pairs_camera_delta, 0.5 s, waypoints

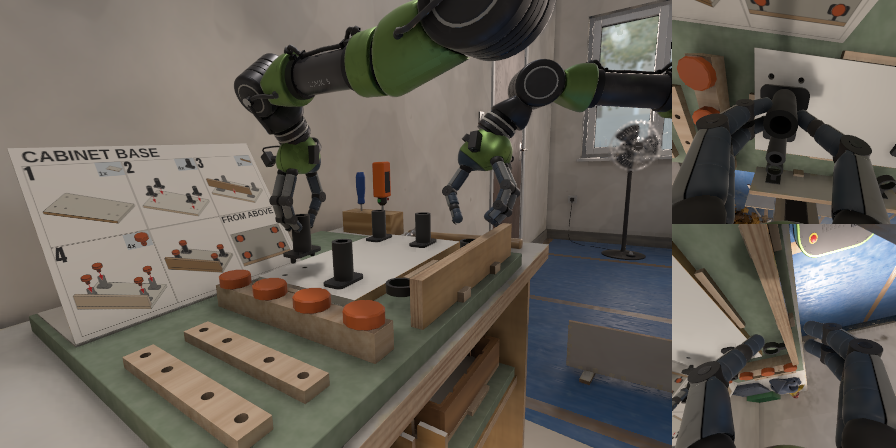R 233 -16 626, -22 95 -20, 69 0 -73, 44, tips 0 -31 145, 12 30 146, -12 30 146. L -63 -5 674, 2 99 14, 62 -12 78, 24, tips 0 20 144, 12 -21 146, -12 -21 146. Base. Camera 1077, -6 -98 -18

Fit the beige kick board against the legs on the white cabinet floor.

R: position x=+1 y=+15 z=+2 rotation rx=+1.0 ry=-7.7 rz=+1.9 grip=+1 thumb thumb_x=+0 thumb_y=+0 thumb_z=+0 index index_x=+0 index_y=+1 index_z=+0 middle middle_x=+0 middle_y=+1 middle_z=+0 | L: position x=+0 y=+0 z=+0 rotation rx=+0.1 ry=+0.0 rz=+0.0 grip=-15 thumb thumb_x=+0 thumb_y=-17 thumb_z=-7 index index_x=+0 index_y=+16 index_z=-6 middle middle_x=+0 middle_y=+18 middle_z=-6 | base forward=+0 left=+0 turn_left=+0.0
